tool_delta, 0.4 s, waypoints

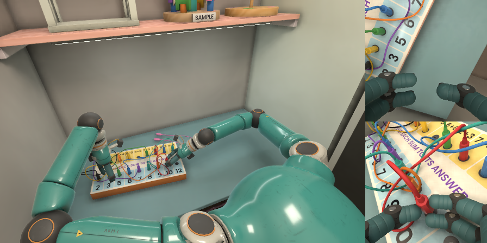R -98 651 670, -77 64 4, 25 24 94, 5, tips 0 -14 130, 12 11 131, -12 6 129. L -298 547 498, 0 100 0, 62 0 -78, 22, tips 0 20 129, 12 -18 130, -12 -19 130. Base. Camera 716, -2 54 84, 100 4 0

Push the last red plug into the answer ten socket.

R495501502491478498495t500508496i500491495m500495498 L500500500t500500500i500500500m500500500
